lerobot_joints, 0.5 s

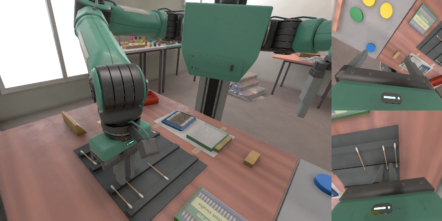R joints 96 18 -108 68 -79 77 -21, 717 -104 32, 0 0 -100, 93 -36 0, 13. L joints 104 47 -89 97 101 -99 51, 598 258 212, 0 0 -100, 0 -100 0, 110. Torso joints 511. Camera 946 57 351, -83 -28 -49, -35 94 6
{"right_j1.pos": 95.7, "right_j2.pos": 18.3, "right_j3.pos": -108.3, "right_j4.pos": 68.1, "right_j5.pos": -78.8, "right_j6.pos": 76.8, "right_j7.pos": -21.2, "right_grip.pos": 12, "left_j1.pos": 103.7, "left_j2.pos": 47.1, "left_j3.pos": -89.4, "left_j4.pos": 97.4, "left_j5.pos": 100.6, "left_j6.pos": -99.2, "left_j7.pos": 51.2, "left_grip.pos": 100, "t1.pos": 511.5}

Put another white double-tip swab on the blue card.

{"right_j1.pos": 95.0, "right_j2.pos": 18.2, "right_j3.pos": -108.4, "right_j4.pos": 67.9, "right_j5.pos": -79.4, "right_j6.pos": 75.9, "right_j7.pos": -21.1, "right_grip.pos": 12, "left_j1.pos": 103.7, "left_j2.pos": 47.1, "left_j3.pos": -89.4, "left_j4.pos": 97.3, "left_j5.pos": 100.6, "left_j6.pos": -99.2, "left_j7.pos": 51.2, "left_grip.pos": 100, "t1.pos": 511.5}
